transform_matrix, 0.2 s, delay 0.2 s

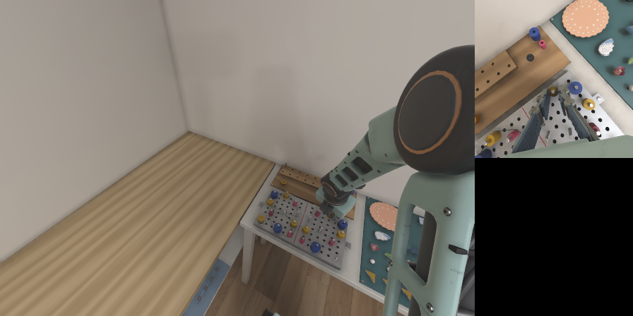R 498 129 38, 39 -12 -91, -29 -96 0, 21. Base. Camera -13 185 647, 60 45 -66, 60 -80 0
matrix: 0.874 -0.290 0.390 0.498 -0.266 -0.957 -0.116 0.129 0.407 -0.002 -0.913 0.038; gripper: 0.021
base: 0.000 0.000 0.000

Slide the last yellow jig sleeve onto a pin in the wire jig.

matrix: 0.876 -0.281 0.392 0.497 -0.258 -0.960 -0.112 0.129 0.408 -0.003 -0.913 0.037; gripper: 0.033
